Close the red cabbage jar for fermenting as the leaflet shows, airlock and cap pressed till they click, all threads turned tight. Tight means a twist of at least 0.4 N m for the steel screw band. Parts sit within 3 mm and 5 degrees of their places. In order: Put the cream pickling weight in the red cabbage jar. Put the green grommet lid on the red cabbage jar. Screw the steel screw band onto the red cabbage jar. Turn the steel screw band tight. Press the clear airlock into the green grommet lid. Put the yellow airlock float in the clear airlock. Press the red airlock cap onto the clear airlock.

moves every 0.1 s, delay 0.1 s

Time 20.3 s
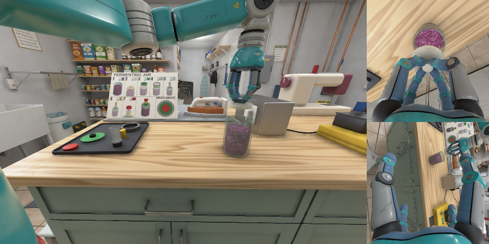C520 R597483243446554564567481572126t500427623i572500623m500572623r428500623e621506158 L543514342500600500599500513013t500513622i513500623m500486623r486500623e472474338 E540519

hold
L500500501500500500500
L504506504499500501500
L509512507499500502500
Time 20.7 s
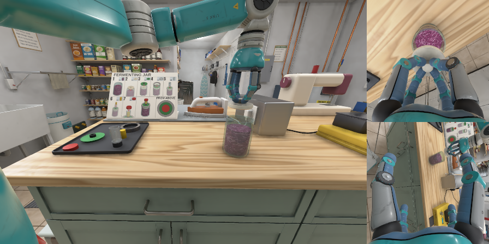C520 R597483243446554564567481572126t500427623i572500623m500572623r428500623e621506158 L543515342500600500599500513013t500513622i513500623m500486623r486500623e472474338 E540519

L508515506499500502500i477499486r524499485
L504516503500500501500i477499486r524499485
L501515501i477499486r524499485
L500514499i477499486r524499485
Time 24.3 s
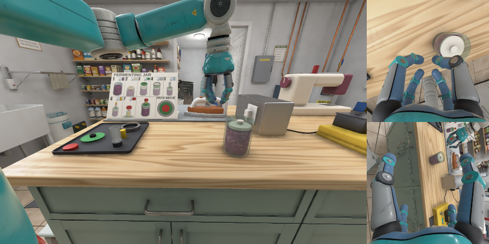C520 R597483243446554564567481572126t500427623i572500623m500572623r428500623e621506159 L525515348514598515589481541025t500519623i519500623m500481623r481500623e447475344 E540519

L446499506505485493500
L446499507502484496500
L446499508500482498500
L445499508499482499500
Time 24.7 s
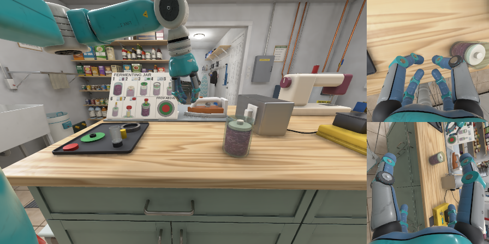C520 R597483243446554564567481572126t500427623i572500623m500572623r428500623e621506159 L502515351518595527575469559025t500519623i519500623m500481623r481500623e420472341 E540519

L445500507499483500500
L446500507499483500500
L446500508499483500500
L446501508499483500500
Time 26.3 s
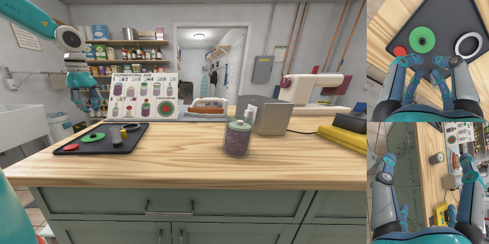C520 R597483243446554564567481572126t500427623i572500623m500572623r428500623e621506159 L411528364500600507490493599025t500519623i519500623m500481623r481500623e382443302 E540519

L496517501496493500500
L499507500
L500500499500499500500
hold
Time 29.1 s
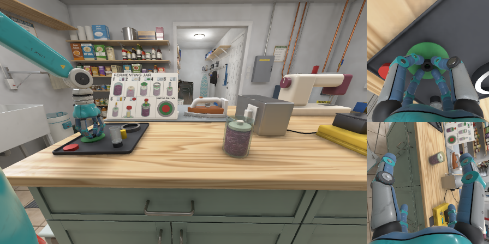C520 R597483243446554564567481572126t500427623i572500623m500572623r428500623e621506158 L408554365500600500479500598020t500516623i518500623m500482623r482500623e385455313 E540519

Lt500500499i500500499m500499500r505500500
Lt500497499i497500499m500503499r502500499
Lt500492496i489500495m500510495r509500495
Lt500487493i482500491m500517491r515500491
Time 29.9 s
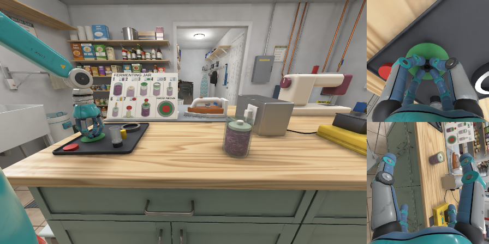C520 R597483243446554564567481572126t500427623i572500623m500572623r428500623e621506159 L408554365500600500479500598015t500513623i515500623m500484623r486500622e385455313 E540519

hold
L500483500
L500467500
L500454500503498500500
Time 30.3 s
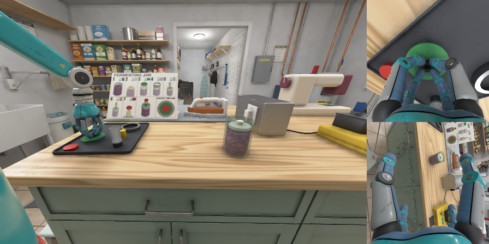C520 R597483243446554564567481572126t500427623i572500623m500572623r428500623e621506158 L408551365500600500478500598015t500513623i515500623m500484623r486500622e385454312 E540519

L502449499505497499500
L511449497508495498500e495478474
L524455495509494498500
L537466494508494498500
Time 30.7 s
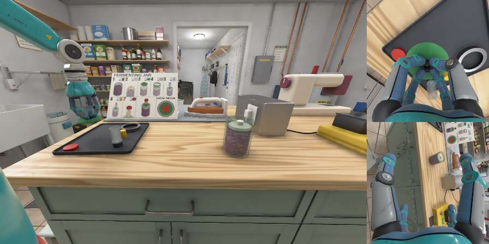C520 R597483243446554564567481572126t500427623i572500623m500572623r428500623e621506159 L410531365501600507474493596015t500513623i515500623m500484623r486500622e383444303 E540519

L546476493507495498500
L551483492508495498500
L552486491508495498500
L552486491508495498500
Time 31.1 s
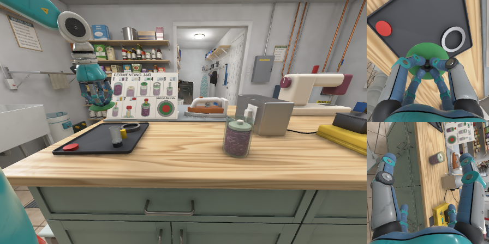C520 R597483243446554564567481572126t500427623i572500623m500572623r428500623e621506159 L428520362503598520466482592015t500513623i515500623m500484623r486500622e383441301 E540519

L552486492508495498500
L552487492505495496500
L552488492501494494500
L553488492499494494500
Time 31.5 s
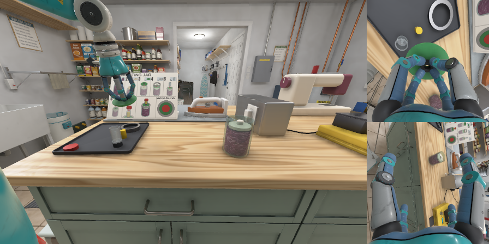C520 R597483243446554564567481572126t500427623i572500623m500572623r428500623e621506159 L451514359504595530459474587015t500513623i515500623m500484623r486500622e386448311 E540519

L553488492498494494500
L552488493498495494500e536531538
L553488492498495494500e540524534
L553489491499495494500
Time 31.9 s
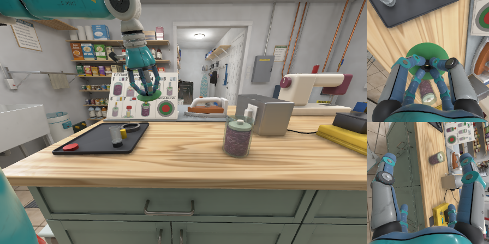C520 R597483243446554564567481572126t500427623i572500623m500572623r428500623e621506158 L474510356510595528449480584015t500513623i515500623m500484623r486500622e398463328 E540519

L553489491499495494500
L552490492498495493500
L552490492498494494500
L552490491497494496500
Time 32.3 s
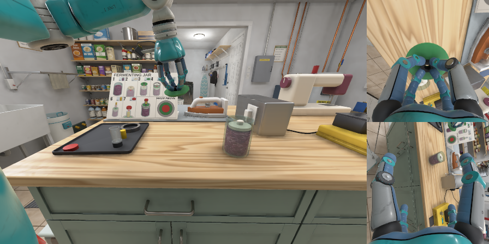C520 R597483243446554564567481572126t500427623i572500623m500572623r428500623e620506158 L497506352517595527441488580015t500513623i515500623m500484623r486500622e418471340 E540519

L552490491495494499500
L553491492494494502500
L553492492493495505500e562490498
L554492492492495505500e561484492
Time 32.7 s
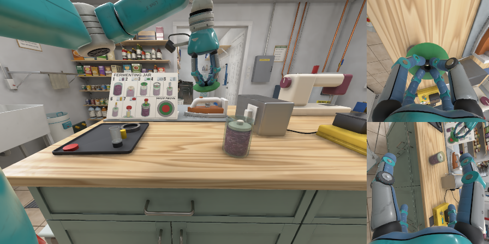C520 R597483243446554564567481572126t500427623i572500623m500572623r428500623e621506158 L520502349516596521434495575015t500513623i515500623m500484623r486500622e443473344 E540519

L553494492492494505500i484500492m501516492r513500493e561486486
L551504492492494505500t500488494i483500491m501517491r515500492
L547510493491494506500t500489495i484499492m501515492r513499493
L530519496492494505500m501515492
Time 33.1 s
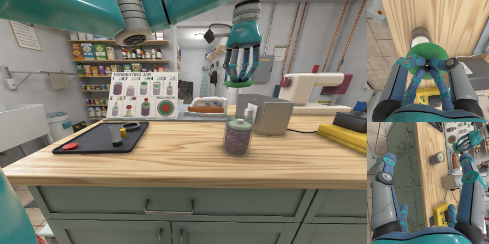C520 R597483243446554564567481572126t500427623i572500623m500572623r428500623e621505159 L543500346507599510428498570015t500513623i515500623m500484623r486500622e470467338 E540519

L513522498494495504500t500488494i483499491m501517491r515499492
L502514500t500489494i485499492m501515492r513499493
L499503500499499500500t500490495m501514493r512499494
Lm501514493
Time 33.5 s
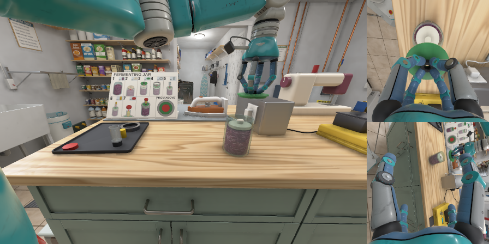C520 R597483243446554564567481572126t500427623i572500623m500572623r428500623e621505159 L552509345500600500424500565015t500513623i515500623m500484623r486500622e482470333 E540519

Lm501514493
L498500500m501514493
L493508500m501514493r512499494
L487517499m501514493r512499494
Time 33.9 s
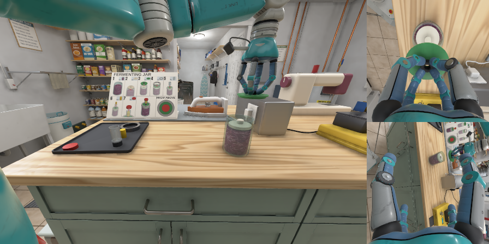C520 R597483243446554564567481572126t500427623i572500623m500572623r428500623e621505159 L551509345500600500424500565015t500513623i515500623m500484623r486500622e482470333 E540519

L484522499m501514493r512499494
L486523499m501514493r512499494
L491520499m501514493r512499494
L496517499m502514493r512499494
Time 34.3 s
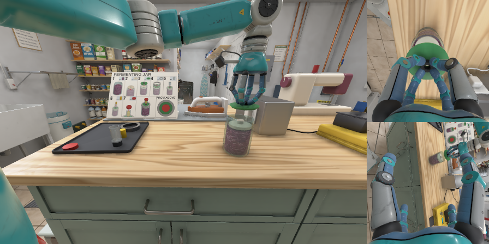C520 R597483243446554564567481572126t500427623i572500623m500572623r428500623e621505159 L546518345500600500424500565015t500513623i515500623m500484623r486500622e475476337 E540519

L499514499i486499493m502514493r512499494
L499512499i486499493m502514493r512499494
L499507499i486499493m502514493r512499494
Li486499493m502514493r512499494
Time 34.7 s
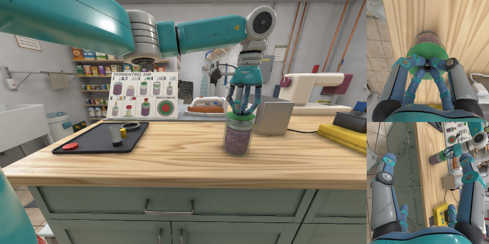C520 R597483243446554564567481572126t500427623i572500623m500572623r428500623e621505159 L545525345500600500424500564015t500513623i515500623m500484623r486500623e474480338 E540519

Lt500489494i484499492m502516492r515499492
Lt500487493i483499490m502518490r517499490
Lt500490495i486499493m501515493r514499493
Lt500497498i495500498m500505498r505500498
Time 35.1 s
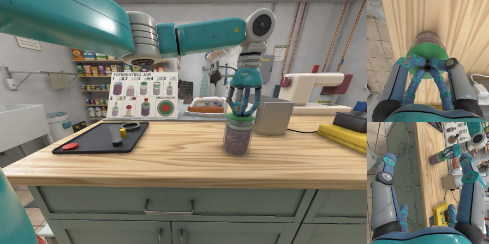C520 R597483243446554564567481572126t500427623i572500623m500572623r428500623e621505159 L545526345500600500424500564015t500513623i515500623m500484623r486500623e474480338 E540519

Lt500501500i501500500m500499500r499500500
Lt500502500i502500500m500498500r498500500
Lt500503500i504500500m500497500r497500500
L499499500t500504500i505500500m500496500r496500500
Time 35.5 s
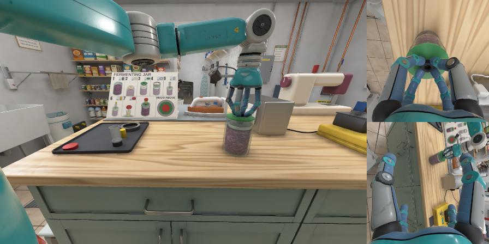C520 R597483243446554564567481572126t500427623i572500623m500572623r428500623e621505159 L545526345500600500424500564019t500515623i516500623m500482623r483500623e474480338 E540519

Lt500515500i514500501m500487500r488500500
Lt500523499i523500500m500477499r481500499
Lt500526500i526500501m500473500r475500500
Lt500526500i528500500m500472500r472500500
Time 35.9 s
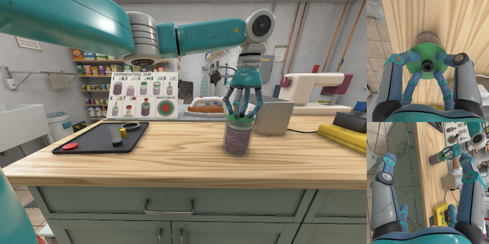C520 R597483243446554564567481572126t500427623i572500623m500572623r428500623e621505159 L545526345500600500424500564049t500532623i531500623m500469623r471500623e474480338 E540519

Lt500524500i526500500m500475500r473500500
Li517500500m500484500
Li509500499
hold
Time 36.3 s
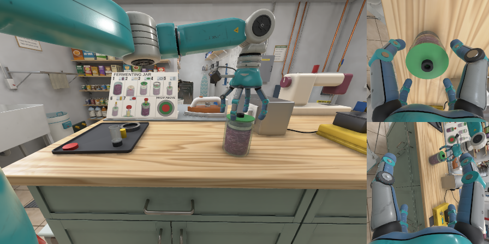C520 R597483243446554564567481572126t500427623i572500623m500572623r428500623e621505159 L545526345500600500424500564103t500558623i558500624m500442623r443500623e474480338 E540519

hold
Lr499500500
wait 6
L499496499
L499484499501500499500
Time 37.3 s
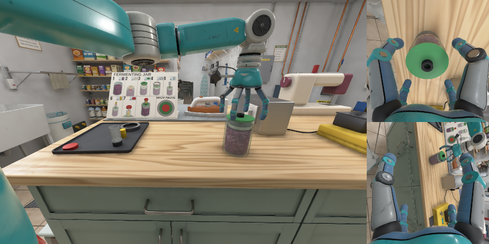C520 R597483243446554564567481572126t500427623i572500623m500572623r428500623e621505159 L545526345500600500424500564105t500560623i559500623m500441623r441500623e474480338 E540519

L497471500504500497500
L486468504508499494500
L472473510510499491500
L460483515509499491500
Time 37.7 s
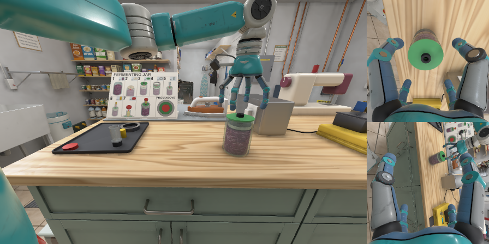C520 R597483243446554564567481572126t500427623i572500623m500572623r428500623e621505159 L543516346504600506423499564105t500560623i559500623m500441623r441500623e469475339 E540519

L453492518508499493500
L451498519509499493500
L451500519509499493500
L451501519507499496500
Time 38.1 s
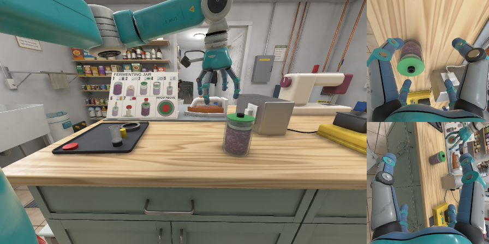C520 R597483243446554564567481572126t500427623i572500623m500572623r428500623e621505159 L524512353516596521422500563105t500560623i559500623m500441623r441500623e445474344 E540519

L452501519505499499500
L453501520503499501500
L452502520502498503500
L451502520501498504500
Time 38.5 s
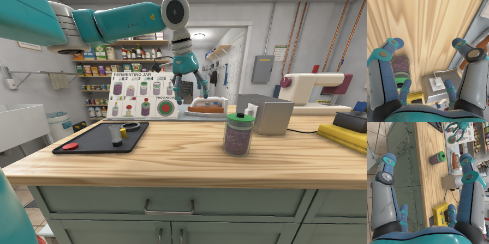C520 R597483243446554564567481572126t500427623i572500623m500572623r428500623e621505159 L504513362519594529421497562105t500560623i559500623m500441623r441500623e422472341 E540519

L452503519501498504500
L452504520501498504500
L452504520501499504500
L452504520501499503500
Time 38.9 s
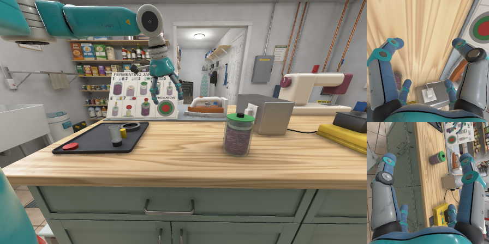C520 R597483243446554564567481572126t500427623i572500623m500572623r428500623e621506159 L483515371513594532420491559105t500560623i559500623m500441623r441500623e406468335 E540519

L451505520499498503500
L452506520494498504500
L453507521490499503500
L454509521489499503500
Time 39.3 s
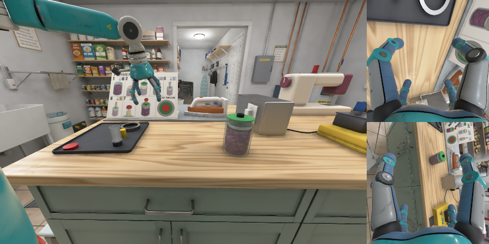C520 R597483243446554564567481572126t500427623i572500623m500572623r428500623e621506159 L462517379507595529419489558105t500560623i559500623m500441623r441500623e396463327 E540519

L454512520490499503500
L457520518489499503500e501505503
L464526515488499503500e507511509
L477528510489499503500e510516511
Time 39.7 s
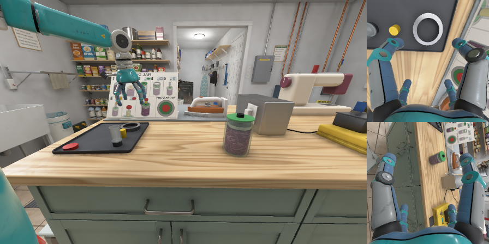C520 R597483243446554564567481572126t500427623i572500623m500572623r428500623e621506159 L442524388503599513419495558105t500560623i559500623m500441623r441500623e394464326 E540519

L490525504491500503500e511515510
L497514501e507509506
L500503500
hold
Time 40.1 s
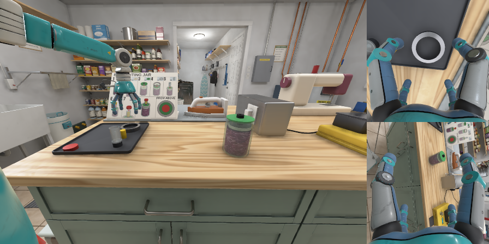C520 R597483243446554564567481572126t500427623i572500623m500572623r428500623e621506158 L436534390500600500419500558105t500560623i559500623m500441623r441500623e398469329 E540519

hold
L500509500
L499521500
L499529500
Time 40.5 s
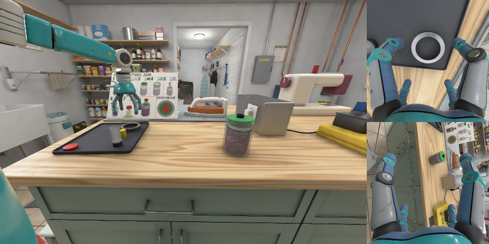C520 R597483243446554564567481572126t500427623i572500623m500572623r428500623e621506159 L436536390500600500419500558105t500560623i559500623m500441623r441500623e398470330 E540519

L499531500
L500528500
L500523500
L499517499
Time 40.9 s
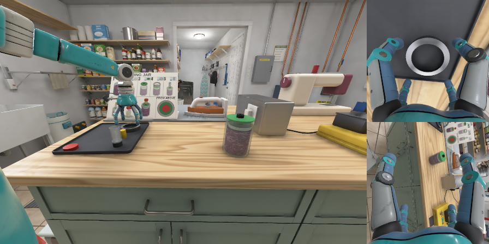C520 R597483243446554564567481572126t500427623i572500623m500572623r428500623e621506159 L436549390500600500419500558105t500560623i559500623m500441623r441500623e399476331 E540519

L499512499
L500506499
hold
hold
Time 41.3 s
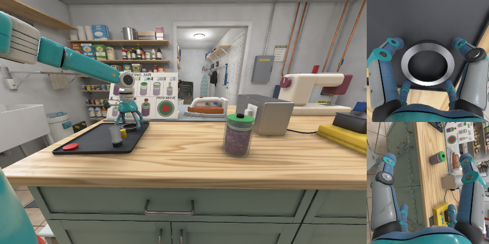C520 R597483243446554564567481572126t500427623i572500623m500572623r428500623e621506159 L436555390500600500419500558105t500560623i559500623m500441623r441500623e400479332 E540519

hold
L499499500t500494500i494500500m500504500r505500500
hold
Lt500495500m500504500r505500500
Li494500500m500504500r505500500
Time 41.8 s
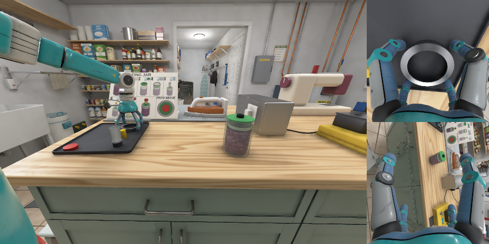C520 R597483243446554564567481572126t500427623i572500623m500572623r428500623e621506159 L435555390500600500419500558097t500554623i554500623m500444623r445500623e400479332 E540519

Lt500499500i494500500m500504500r505500500
Lt500499500m500504500r505500500
Lt500497500i494500500m500504500r505500500
Lt500497500i499500500m500505500r505500500
Lt500496500r501500500
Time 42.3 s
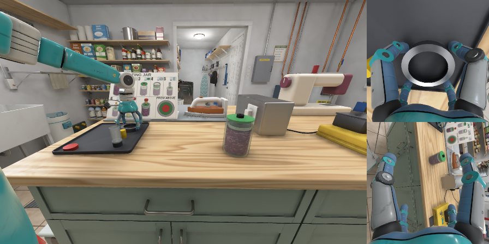C520 R597483243446554564567481572126t500427623i572500623m500572623r428500623e621506159 L436555390500600500419500558090t500552623i550500623m500448623r449500623e400479332 E540519

Lt500496500m500505500r499500500
Lm500499500
Lt500494500i488500500m500511500r512500500
Lt500479497i467500493m500532493r534500493
Lt500466491i451500482m500550481r550500482
Lt500463489i448500478m500552478r552500479
hold
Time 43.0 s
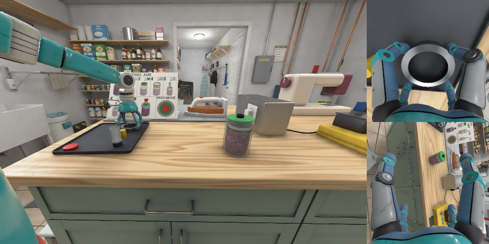C520 R597483243446554564567481572126t500427623i572500623m500572623r428500623e621506159 L436555390500600500419500558083t500548623i548500623m500452623r451500623e400479332 E540519

hold
L500483499
L500466499500499499500
L499453500503499499500
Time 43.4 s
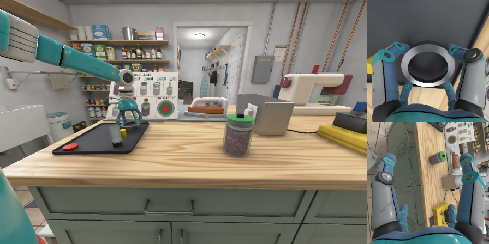C520 R597483243446554564567481572126t500427623i572500623m500572623r428500623e621506158 L436550390500600500418500558082t500548623i547500623m500452623r452500623e400477331 E540519

L501448498507498498500
L510449494510497497500
L522454490511497496500
L534464485510497496500
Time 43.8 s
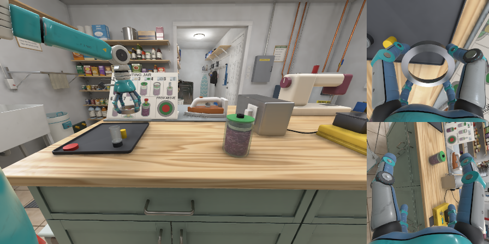C520 R597483243446554564567481572126t500427623i572500623m500572623r428500623e621506159 L439530389503599512417496555082t500548623i547500623m500452623r452500623e395467327 E540519

L542475482509497497500
L547481480510497497500
L549483479510497497500
L549484479508497496500
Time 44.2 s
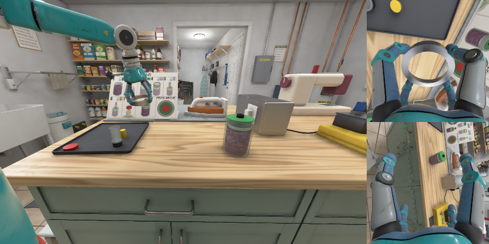C520 R597483243446554564567481572126t500427623i572500623m500572623r428500623e621506159 L458519382507596527414492550082t500548623i547500623m500452623r452500623e394463326 E540519

L548485480505498495500
L548485480501498495500
L549485480499497495500
L550486480498497495500e535508519
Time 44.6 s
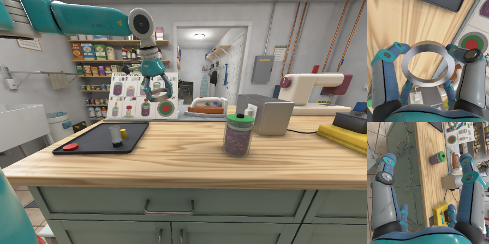C520 R597483243446554564567481572126t500427623i572500623m500572623r428500623e621506159 L479513373512594532412495546082t500548623i547500623m500452623r452500623e403467332 E540519

L549487480498497495500
L549487480498498495500
L548488480498498495500
L548488480498497494500
